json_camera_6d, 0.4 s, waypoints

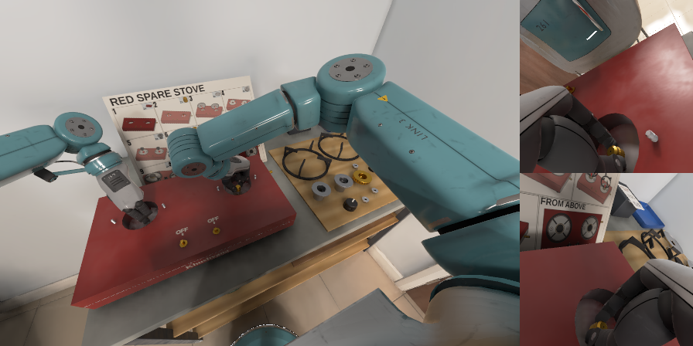R -64 39 507, 0 70 72, 68 -53 51, 2, tips 17 34 124, 16 57 124, 7 45 63. L -293 111 436, 0 70 72, -80 -43 42, 2, tips 15 -35 124, 16 -58 126, 6 -45 62. Base. Head -23 46. Camera 1273, 0 -70 -72
{"right": {"position": [-0.064, 0.039, 0.507], "rotation": [-0.735, -0.488, 0.470, 0.678, -0.527, 0.513], "gripper": 0.002, "thumb": [0.017, 0.034, 0.124], "index": [0.016, 0.057, 0.124], "middle": [0.007, 0.045, 0.063]}, "left": {"position": [-0.293, 0.111, 0.436], "rotation": [-0.602, 0.574, -0.556, -0.799, -0.428, 0.422], "gripper": 0.002, "thumb": [0.015, -0.035, 0.124], "index": [0.016, -0.058, 0.126], "middle": [0.006, -0.045, 0.062]}, "base": [0.000, 0.000, 0.000], "head": [-0.398, 0.799]}

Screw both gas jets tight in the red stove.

{"right": {"position": [-0.062, 0.035, 0.500], "rotation": [-0.935, -0.255, 0.245, 0.353, -0.667, 0.656], "gripper": 0.003, "thumb": [0.017, 0.033, 0.124], "index": [0.016, 0.057, 0.124], "middle": [0.007, 0.045, 0.063]}, "left": {"position": [-0.293, 0.106, 0.431], "rotation": [-0.257, 0.691, -0.676, -0.966, -0.184, 0.180], "gripper": 0.003, "thumb": [0.015, -0.034, 0.124], "index": [0.016, -0.059, 0.126], "middle": [0.006, -0.045, 0.062]}, "base": [0.000, 0.000, 0.000], "head": [-0.396, 0.800]}
